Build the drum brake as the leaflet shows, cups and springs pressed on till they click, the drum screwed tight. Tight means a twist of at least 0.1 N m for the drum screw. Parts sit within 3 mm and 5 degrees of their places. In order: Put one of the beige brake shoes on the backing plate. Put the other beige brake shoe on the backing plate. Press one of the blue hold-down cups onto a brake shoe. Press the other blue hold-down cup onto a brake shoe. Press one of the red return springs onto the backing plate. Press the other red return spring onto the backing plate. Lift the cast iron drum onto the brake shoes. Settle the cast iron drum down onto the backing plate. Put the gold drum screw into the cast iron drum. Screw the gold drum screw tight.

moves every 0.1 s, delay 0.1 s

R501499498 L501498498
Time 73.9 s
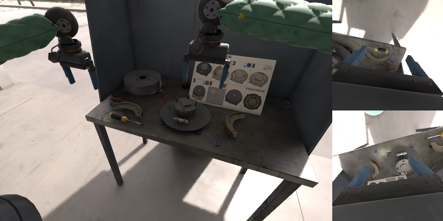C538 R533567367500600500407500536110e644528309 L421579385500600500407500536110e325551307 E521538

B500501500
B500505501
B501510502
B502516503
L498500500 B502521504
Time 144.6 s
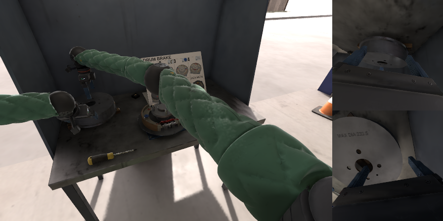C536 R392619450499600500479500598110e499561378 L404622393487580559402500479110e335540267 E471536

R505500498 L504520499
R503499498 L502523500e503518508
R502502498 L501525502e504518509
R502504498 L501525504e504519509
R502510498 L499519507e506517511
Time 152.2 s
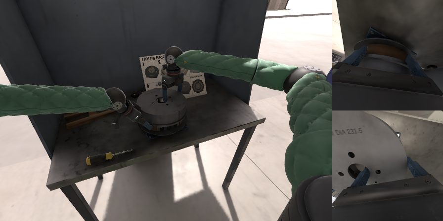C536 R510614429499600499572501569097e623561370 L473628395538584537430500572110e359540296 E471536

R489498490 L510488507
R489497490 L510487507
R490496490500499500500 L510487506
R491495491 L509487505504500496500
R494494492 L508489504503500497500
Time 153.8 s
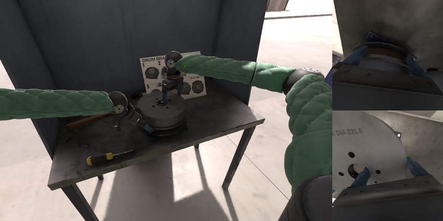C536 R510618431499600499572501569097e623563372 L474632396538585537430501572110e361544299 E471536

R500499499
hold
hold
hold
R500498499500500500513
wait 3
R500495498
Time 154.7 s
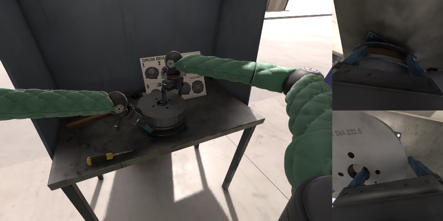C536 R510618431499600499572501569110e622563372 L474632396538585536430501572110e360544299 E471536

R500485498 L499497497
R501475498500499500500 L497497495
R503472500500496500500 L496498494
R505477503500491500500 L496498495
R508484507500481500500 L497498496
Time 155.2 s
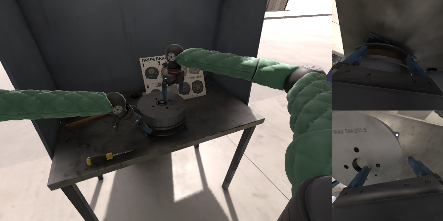C536 R511609432499600499568501574110e623560371 L472632395538585537430501572110e359544298 E471536

R512490511500473500500 L498498497500500501500
R515493515500467501500 L500499497500499501500
R517494517499463502500 L501498496
R516496517498462505500e500500500 L501498496500498500500
R514497516497462507500 L500498496499498501500
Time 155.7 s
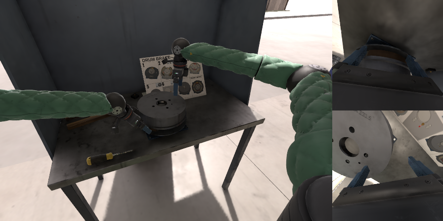C536 R519606440496600496512504599110e625559370 L472632393537585537429500570110e358543297 E471536

R512499515497463509500 L501499496499498501500
R511501514496463510500 L501498496500498500500
R510503512497463511500 L501499496500498500500
R506505510498464512500 L501498497500498500500
R504507508498467513500 L501498497500498501500
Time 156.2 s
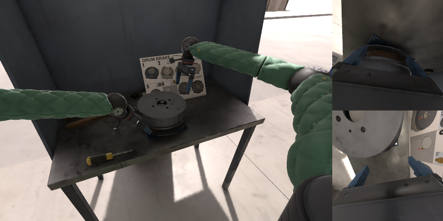C536 R525608448484597483446506584110e625562370 L473632392535586538426500568110e359542298 E471536

R501512506496472514500 L502498496500497501500
R496521502491482514500e483514509 L503499496499496501500
R490531498488490513500 L504499496499496500500e510499508
R485537491492495508500 L505500497499497501500e511500509
R482540484497497503500 L505499498499497501500
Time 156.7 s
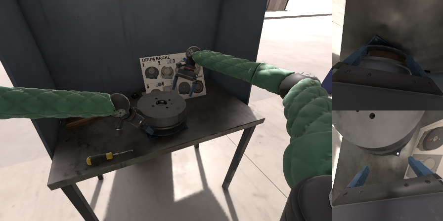C536 R521622449470588463422500563110e621569372 L475632391531587539422500563110e361539299 E471536

R485532483 L504499499
R490520486 L502498500
R495509491500500500500 L501499500
hold
hold
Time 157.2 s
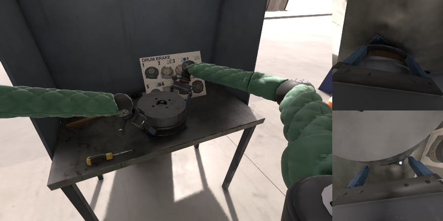C536 R517633443470588462421500562110e620573372 L476633392530587538421500562110e363540301 E471536

R499498499
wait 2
R499497498 L499498498
R498497497 L499498497
hold
L499498498
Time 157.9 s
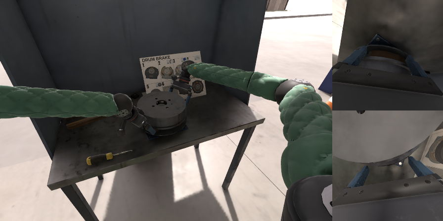C536 R516632443470588462421500562110e620573372 L476633391530587539421500562110e363540300 E471536

hold
L500498499
R498497497 L502498501
R496497494 L504498503
R495497493 L505498504
R495497493 L504497505
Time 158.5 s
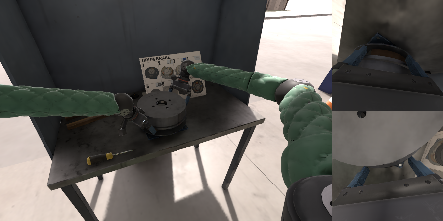C536 R515632442470588462422500562110e620573371 L477632393530587538421500562110e364540302 E471536

R494495492 L504495504
R493492490 L505492505
R492490488 L507490507
R490487487 L509487508
R490483486 L510483508
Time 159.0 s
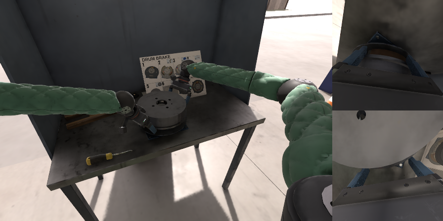C536 R516631440471589464423500563110e622572369 L477632392529589536422500562110e365539301 E471536

R489480485 L510479508503500498500e509499507
R490479483498500503500 L507476509504502498500e508498506
R492481481497504503500 L504478511505506497500
R494485479497507504500 L502482514505509496500
R494488479497509504500 L501486516505511496500
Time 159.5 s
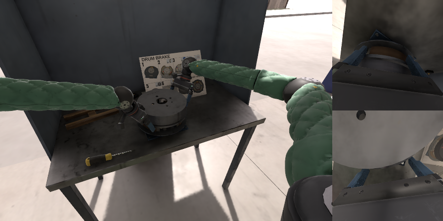C536 R518628437469589468429501570110e627570365 L475629392531590531428501569110e363537299 E471536

R493491480497508504500 L502488516505510496500
R493493482498507504500 L504490515505509496500
R491493485498504504500 L507490513505506496500
hold
hold
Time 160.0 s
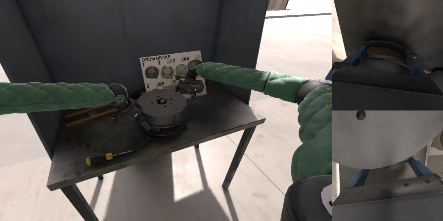C536 R521629435465590473439501580110e633570362 L472630396536590527438501579110e362543299 E471536

hold
hold
hold
R485490489 L510486507
R485491490 L510487507
L510488507504499497500
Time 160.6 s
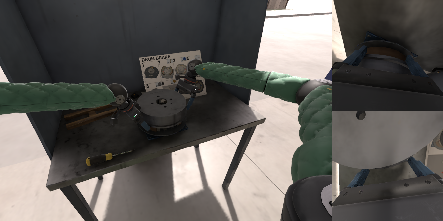C536 R520629435465590473439500579110e633570362 L472630396535590527438501578110e362543299 E471536

R485491491
hold
L511486507
hold
hold
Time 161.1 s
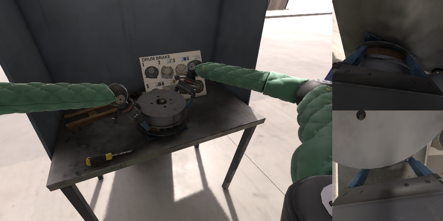C536 R520629435465590473439500579110e633570362 L471631396535590527438501578110e362543299 E471536

hold
L511486506
R485491489 L511487506
R485493489 L511489506
R486494489 L511490506
R486494489 L511491507e510510509
R486494489 L511491507e510510509
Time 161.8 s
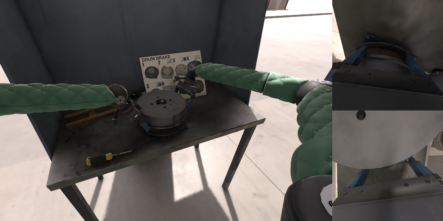C536 R520631435465590473439500579110e633570362 L471632396534590527438501578110e362543299 E471536

R486494489 L511491506e507513507
R486494489 L511491506e506513506
R485494489 L511491506e509512508
R486495489 L511491506e509511508
R486494489 L511490506
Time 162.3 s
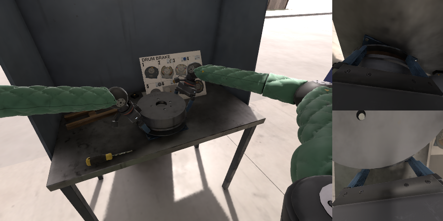C536 R520633435465590473439500579110e632571362 L471634396535590527438501578110e362544299 E471536

hold
L511487506
hold
hold
R486491489 L511488506
R486492490 L510490505
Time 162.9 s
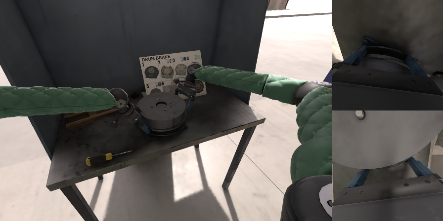C536 R520634435465590473439500579110e632571362 L471636396535590527438501578110e362544299 E471536

R487494490 L510491505
R488493491 L509490505
R489492492 L508489504
R490490493 L507487504
R491489493 L506486503
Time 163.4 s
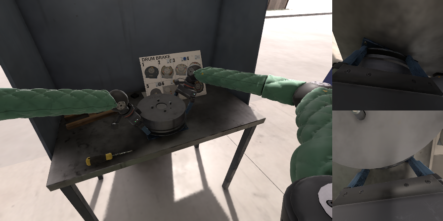C536 R520636435465589472439500579110e632572362 L471637396535590527437501578110e362546299 E471536

R493488494 L505486502
R494487495 L504486501
R495487496 L503487501
R496488497 L502487500
R497488498 L501488499
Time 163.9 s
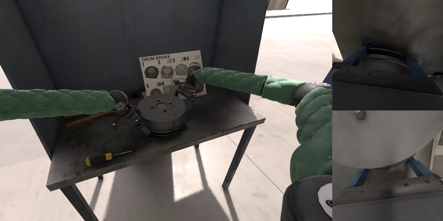C536 R520637435464589471438501579110e632572362 L471637396536589529437500578110e361546299 E471536

R498489499 L500489499
R500488500 L499490498
R501491501 L497490496
R502492502 L495494494
L495501496
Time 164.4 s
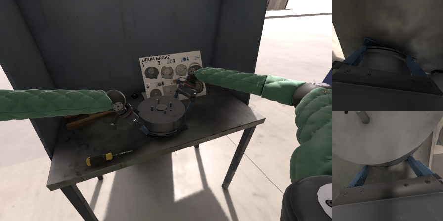C536 R521635437463588470438500578110e632573364 L470635396537588531437499578110e359546298 E471536

R501501503
L500501502
hold
hold
R500495497
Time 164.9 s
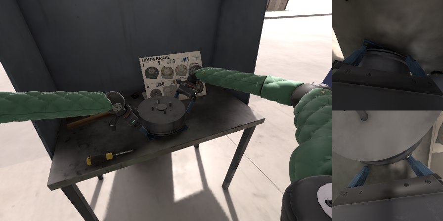C536 R521636438463588470437500578110e631573364 L469636396537588530437500578110e359547298 E471536

R500495497 L499496497
R501495497 L499496497
hold
hold
hold
R501493500 L498493497e501501501
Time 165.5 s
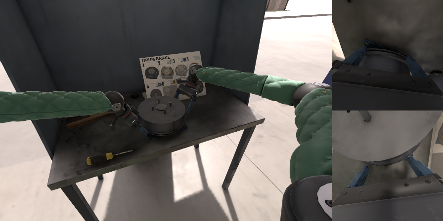C536 R522635438463588470437500578110e632573364 L469635396537588530437500578110e359547298 E471536

R503487501 L496488495e500499500
R503477501 L497479496e501494500
R501467499e495493505 L498471497499500501460e502489501
R498452498e494488506 L495460495494500507460e510474505
R495440498500500499500e491486508 L491454490488500514460e521461511
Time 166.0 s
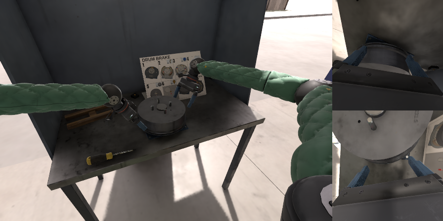C536 R523621438463588470438500578110e633568364 L467624394534590527437500578093e359538297 E471536

R491435498501501497500e486486511 L488452486483500521460e532452515
R485432499502502495500e480484515 L484451484481500524478e540450517
R477434501504503492500e471482521 L485457485484500520500e533461512
R470439504504503491460e462482525 L488468487490500512500e521478507
R461446508504503490460e453481529 L491485492495500506500
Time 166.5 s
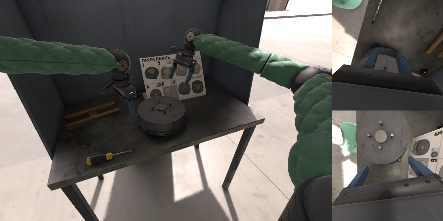C536 R513588439471593476441503581110e623558371 L460602388502600502437500578050e370514300 E471536

R454454513505504490460 L494500495
R450467519505504490460 L498505497
R449478524505504491460
R446490529506504491460
R445501532507505491460
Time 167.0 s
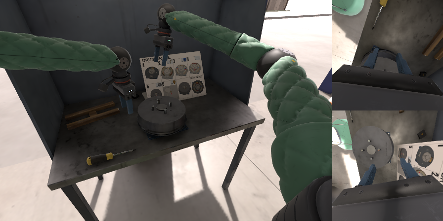C536 R487572451486598485448505585047e593548384 L460602387500600500437500578050e372513300 E471536

R445513534507505490479
R449524535507505490500e421496513
R455534535507504491500
R461541533507504491500
R466549530508504491500
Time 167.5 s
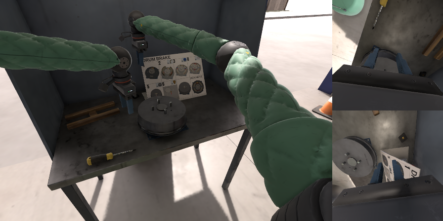C536 R461587470503600496456505590026e556546390 L460602387500600500437500578050e373513300 E471536

R472554526508504491500
R478561522507504493500
R483563518505503495500
R489565512504501496500
R493562506
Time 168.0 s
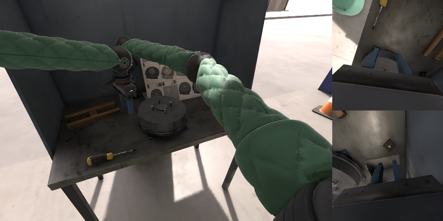C536 R449618481515599505462501592026e532558388 L461602387500600500437500578050e373513300 E471536

R498551503
R500537500501500500500
R501519498
hold
hold
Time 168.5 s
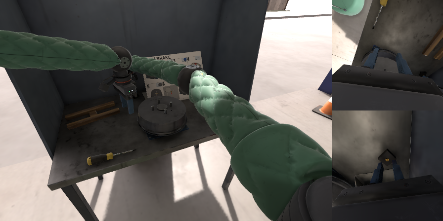C536 R449635482516599506462500593026e529566387 L461602386500600500437500578050e373513300 E471536

hold
hold
hold
L500499499
L500500500
L500500500
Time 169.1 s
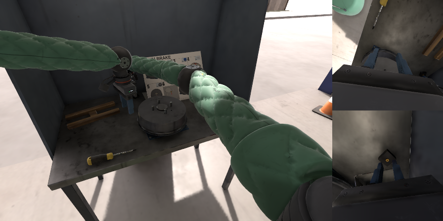C536 R449635482516599506462500592026e529566387 L461603387500600500437500578050e373513300 E471536

hold
hold
R501499498
R502500499
R504502499500501500500
R503503499
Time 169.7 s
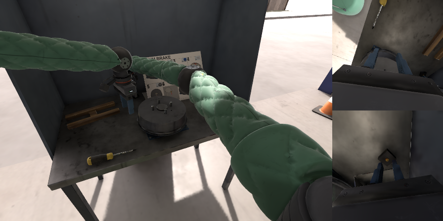C536 R449636483516599506462500593026e529567387 L461603387500600500437500578050e374513301 E471536

R501503499
R500503498
R500504497
R500503497
R500502498
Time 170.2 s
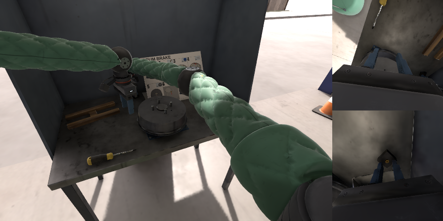C536 R450639483516599506463500593026e529568387 L461603387500600500437500578050e374513300 E471536

hold
R500500498
hold
R500499497
R501499498
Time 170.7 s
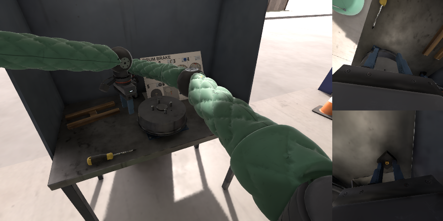C536 R450641483516599506463500593026e528569387 L461603387500600500437500578050e374513300 E471536

R501500498
hold
R500498498
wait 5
R500498498500500500474
hold
hold
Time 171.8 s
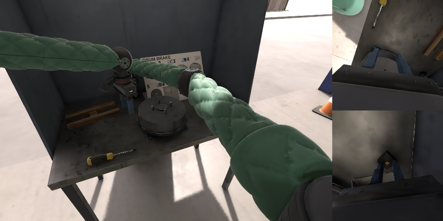C536 R450641483516599506463500593025e528569387 L461603387500600500437500578050e374513301 E471536

hold
hold
hold
hold
hold
R501490496
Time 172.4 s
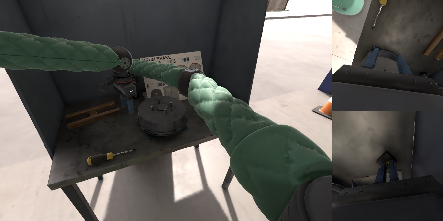C536 R450641483516599506463500593009e528569387 L461603387500600500437500578050e374513301 E471536

R502482493
R507480483501499500500
R512483471500497500500
R519481460498490501500
R522476453497481502500
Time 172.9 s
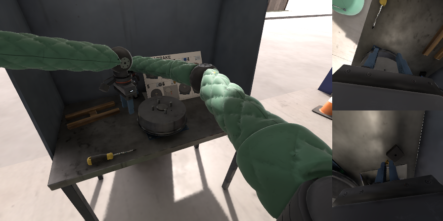C536 R454632472515599508456500590009e547565390 L461603387500600500437500578050e374513300 E471536

R524473453496473502500
R523473456495467502500
R522475460496465502500
R523474461497464502500
R524472463498464502500
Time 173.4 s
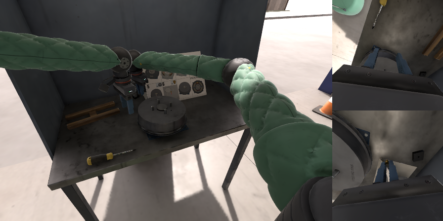C536 R467619450506599509414501551009e577559388 L460603387500600500437500578050e373513301 E471536

R525470464498464501500
R527470465499464501500
R527471467499465501500
R528470468500464502500
R529471468501464501500e537493486 Le503507505
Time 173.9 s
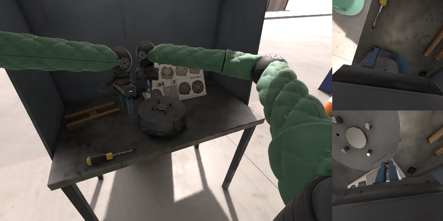C536 R481604433497599510401498487009e601555382 L460603387500600500437500578050e373514301 E471536

R531473469502465501500e538494484
R532475470502465501500e538495482
R533480472502467501500
R532488475503472500500
R528498479503478500500
